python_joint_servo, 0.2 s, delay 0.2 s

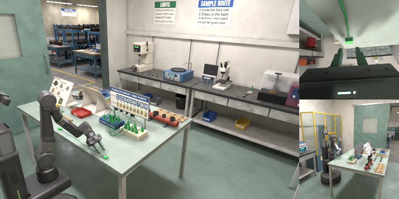R joints 11 16 126 -76 56 -46, 361 -257 51, 3 -82 -57, 100 3 0, 34. Torso joints 250. Base. Camera -378 -1280 948, 73 58 -36, 63 -77 4
arm.servo_j([0.195, 0.288, 2.201, -1.326, 0.969, -0.796])
arm.gripper.move(0.034)
torso.move(0.250)
base.move(0.000, 0.000, 0.000)

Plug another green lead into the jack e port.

arm.servo_j([0.320, 0.379, 2.210, -1.496, 0.883, -0.687])
